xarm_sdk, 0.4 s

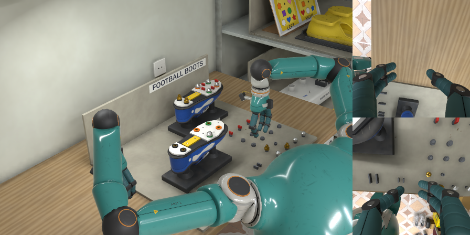R 420 -125 138, -1 0 -100, 38 -93 0, 28, tips 0 -23 145, 12 23 147, -12 22 147. L 349 458 177, 0 -1 -100, 91 41 0, 62, tips 0 40 145, 12 -39 146, -12 -39 147. Base. Camera -741 850 1076, 76 -42 -50, -51 -86 -5
right.set_servo_cartesian([419.7, -124.6, 138.1, -179.8, 0.7, 22.3])
right.set_gripper_position(189)
right.move_thumb(0.0, -22.9, 145.3)
right.move_index(11.5, 22.6, 146.8)
right.move_middle(-11.5, 21.9, 146.6)
left.set_servo_cartesian([349.1, 457.7, 176.8, -179.9, 0.7, 113.9])
left.set_gripper_position(420)
left.move_thumb(0.0, 40.4, 145.1)
left.move_index(11.5, -39.1, 146.4)
left.move_middle(-11.5, -38.9, 146.6)
base.move(0.0, 0.0, 0.0)

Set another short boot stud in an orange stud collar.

right.set_servo_cartesian([402.8, -177.2, 95.3, -179.8, 0.5, 67.6])
right.set_gripper_position(191)
right.move_thumb(0.0, -23.0, 145.3)
right.move_index(11.5, 22.5, 146.8)
right.move_middle(-11.5, 22.5, 146.5)
left.set_servo_cartesian([349.2, 457.6, 176.9, -180.0, 0.6, 113.9])
left.set_gripper_position(423)
left.move_thumb(0.0, 40.6, 145.1)
left.move_index(11.5, -39.4, 146.4)
left.move_middle(-11.5, -39.3, 146.6)
base.move(0.2, -0.2, 0.0)
